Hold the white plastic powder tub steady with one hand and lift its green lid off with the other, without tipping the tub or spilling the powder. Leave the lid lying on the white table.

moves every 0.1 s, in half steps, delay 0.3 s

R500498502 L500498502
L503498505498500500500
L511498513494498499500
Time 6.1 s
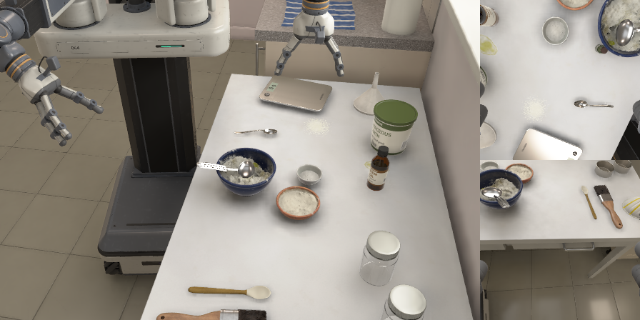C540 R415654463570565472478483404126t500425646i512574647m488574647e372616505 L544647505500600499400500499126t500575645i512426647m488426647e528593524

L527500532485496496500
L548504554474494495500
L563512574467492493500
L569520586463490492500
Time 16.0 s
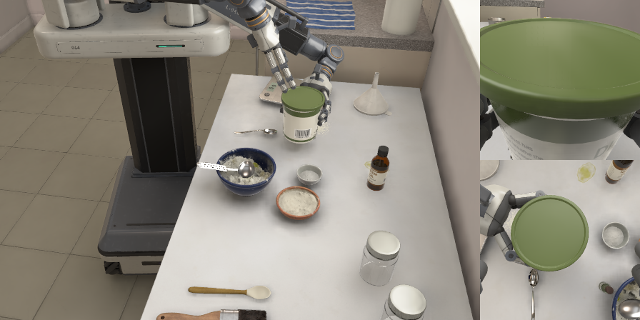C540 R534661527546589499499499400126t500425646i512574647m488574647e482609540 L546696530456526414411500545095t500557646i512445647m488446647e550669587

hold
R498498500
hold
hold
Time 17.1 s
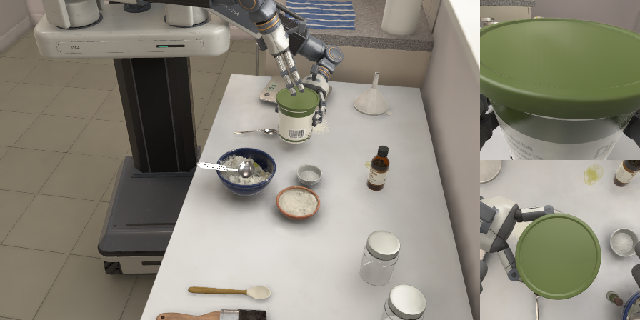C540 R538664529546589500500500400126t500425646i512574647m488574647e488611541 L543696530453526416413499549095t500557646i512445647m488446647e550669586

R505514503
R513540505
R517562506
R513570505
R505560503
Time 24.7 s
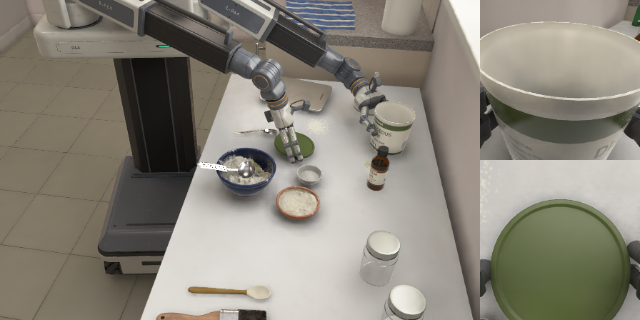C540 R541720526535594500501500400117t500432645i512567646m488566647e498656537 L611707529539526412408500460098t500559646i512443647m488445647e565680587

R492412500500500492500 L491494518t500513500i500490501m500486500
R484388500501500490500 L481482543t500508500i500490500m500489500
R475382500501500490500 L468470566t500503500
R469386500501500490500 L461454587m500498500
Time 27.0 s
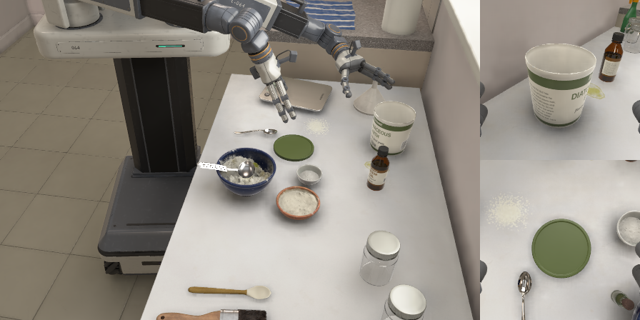C540 R533683526545589500501500400126t500425645i512574646m488574647e484627538 L599691556539526412408500460126t500575645i512426647m488426647e552665609

hold
hold
hold
hold
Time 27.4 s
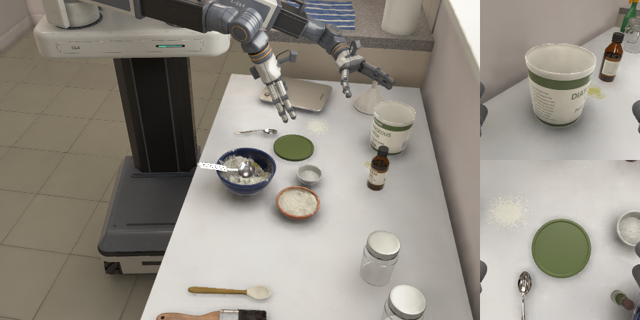C540 R533683526545589500501500400126t500425645i512574646m488574647e484627538 L599691556539526412408500460126t500575645i512426647m488426647e552665609

done
